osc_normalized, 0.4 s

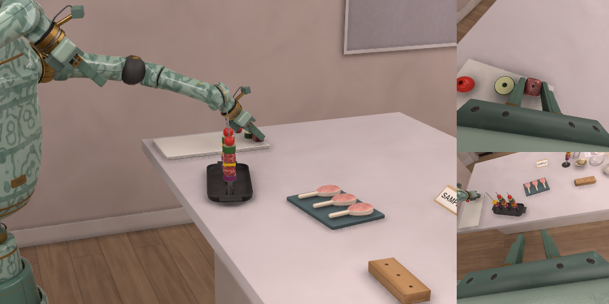R 525 -125 391, 48 52 -70, 74 -68 1, 34. L 572 688 37, 45 54 -71, 77 -64 0, 31. Base. Camera 1447 -1416 734, -40 86 -32, 91 42 -1

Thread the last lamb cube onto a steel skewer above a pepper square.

[0.000, 0.000, 0.000, 0.000, 0.000, 0.000, 0.38, 0.004, -0.006, 0.106, 0.000, 0.000, 0.000, 0.48, 0.000, 0.000, 0.000]
